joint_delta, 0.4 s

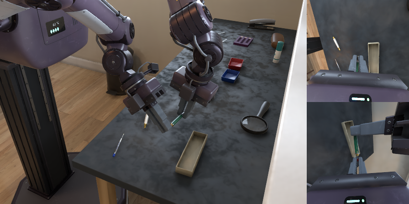R joints 114 7 -124 119 -75 -34 -59, 489 -67 103, 71 -11 -70, 69 -9 72, 6. L joints 113 -4 -131 70 -64 48 62, 510 16 103, -23 4 -97, 96 -14 -24, 8. Torso joints 639. Camera 711 -591 569, -36 74 -56, 90 44 1

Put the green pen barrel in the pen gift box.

R499500501500504496498501 L500500501500500500500498
